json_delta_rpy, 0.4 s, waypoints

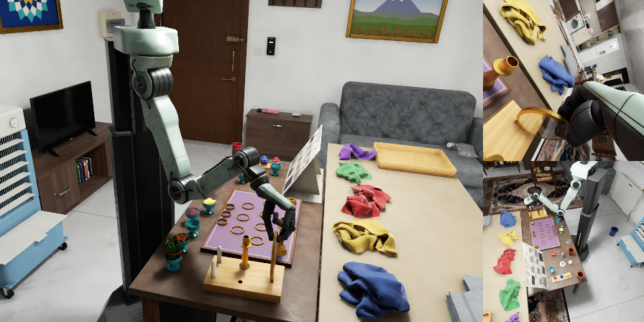R 622 209 971, 36 -30 -88, 65 76 0, 4, tips 20 42 148, 31 65 150, 10 65 149, -14 48 73. Base. Camera 1420 -406 1642, -79 47 -39, 49 87 5

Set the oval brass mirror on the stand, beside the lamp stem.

{"arm": {"position": {"x": -1.0, "y": 0.4, "z": 33.3}, "rotation": {"roll": -0.1, "pitch": 0.0, "yaw": 0.0}, "grip": 0.00, "thumb": {"thumb_x": 3.2, "thumb_y": 30.4, "thumb_z": -12.8}, "index": {"index_x": -3.4, "index_y": -14.9, "index_z": -6.4}, "middle": {"middle_x": -2.6, "middle_y": -13.5, "middle_z": -7.0}, "ring": {"ring_x": 0.0, "ring_y": 1.8, "ring_z": -4.4}}, "base": {"forward": -0.1, "left": 0.0, "turn_left": 0.0}}
